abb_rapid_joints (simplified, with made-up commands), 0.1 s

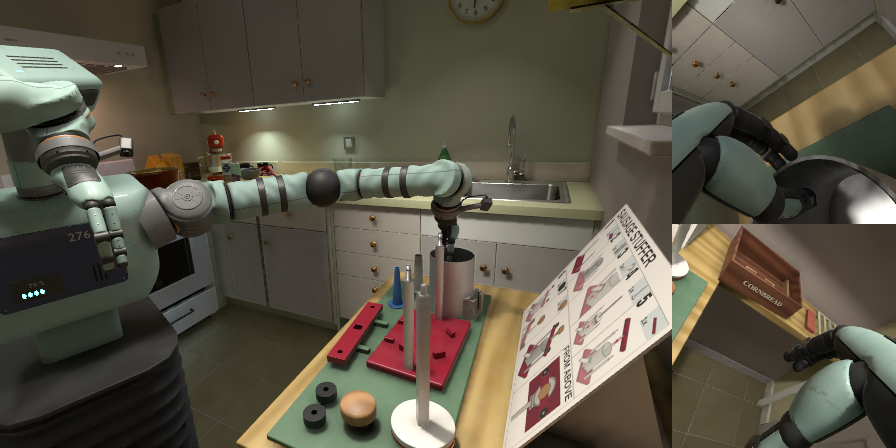R joints 135 38 -73 116 -123 114 -109, 339 52 302, 0 0 -100, 100 0 0, 81, tips 13 -10 103, 18 89 104, 3 90 105. L joints 51 87 -37 51 110 -124 146, 410 710 118, 15 -19 -97, 61 -76 24, 26, tips 13 -20 104, 18 -59 105, 4 -59 105. Torso joints 225. Base. Camera 865 -2 448, -74 61 -28, 64 76 -6
T_ROB_R: MoveAbsJ [135.3,37.7,-73.0,116.4,-122.8,114.3,-109.0], v10, fine, tool0;
T_ROB_R: g_MoveTo 80.6;
T_ROB_R: Set_thumb [12.6,-10.3,103.3];
T_ROB_R: Set_index [17.8,89.0,104.3];
T_ROB_R: Set_middle [3.4,89.6,105.3];
T_ROB_L: MoveAbsJ [51.4,87.4,-36.6,50.6,110.1,-124.3,145.9], v10, fine, tool0;
T_ROB_L: g_MoveTo 26.5;
T_ROB_L: Set_thumb [12.6,-19.8,104.5];
T_ROB_L: Set_index [17.8,-58.7,105.2];
T_ROB_L: Set_middle [3.6,-59.0,105.0];
Set_torso [224.7];
Set_base [0.0,0.0,0.0];

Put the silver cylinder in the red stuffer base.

T_ROB_L: MoveAbsJ [50.4,87.1,-36.5,50.8,109.6,-122.9,145.5], v60, fine, tool0;
T_ROB_L: g_MoveTo 26.8;
T_ROB_L: Set_thumb [12.7,-19.5,104.5];
T_ROB_L: Set_index [17.7,-59.1,105.3];
T_ROB_L: Set_middle [3.6,-59.2,105.1];
